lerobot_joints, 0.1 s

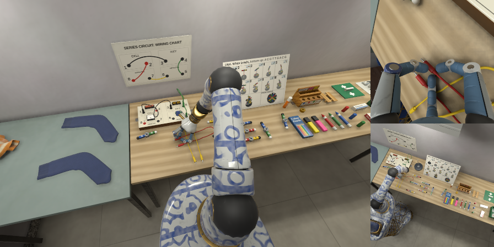R joints 14 61 4 94 41 47 34, 510 45 7, -9 56 -82, 14 -81 -57, 18, tips 0 -17 133, 15 8 133, -15 8 133. Torso joints 577. Base. Head -14 53. Camera 12 133 813, 58 -15 -80, -24 -97 0
{"j1.pos": 14.1, "j2.pos": 60.7, "j3.pos": 3.6, "j4.pos": 93.9, "j5.pos": 40.8, "j6.pos": 47.3, "j7.pos": 34.4, "grip.pos": 13, "thumb_x.pos": 0.0, "thumb_y.pos": -17.1, "thumb_z.pos": 132.8, "index_x.pos": 15.1, "index_y.pos": 7.9, "index_z.pos": 132.6, "middle_x.pos": -15.5, "middle_y.pos": 8.0, "middle_z.pos": 132.5, "t1.pos": 577.1, "forward.pos": 0.0, "left.pos": 0.0, "turn_left.pos": 0.0, "pan.pos": -14.1, "tilt.pos": 53.0}

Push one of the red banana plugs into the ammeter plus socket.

{"j1.pos": 14.1, "j2.pos": 60.9, "j3.pos": 3.6, "j4.pos": 93.8, "j5.pos": 40.8, "j6.pos": 47.4, "j7.pos": 34.3, "grip.pos": 6, "thumb_x.pos": 0.0, "thumb_y.pos": -12.9, "thumb_z.pos": 132.8, "index_x.pos": 10.3, "index_y.pos": 6.0, "index_z.pos": 132.5, "middle_x.pos": -10.5, "middle_y.pos": 6.0, "middle_z.pos": 132.5, "t1.pos": 576.9, "forward.pos": 0.0, "left.pos": 0.1, "turn_left.pos": 0.0, "pan.pos": -14.1, "tilt.pos": 52.8}
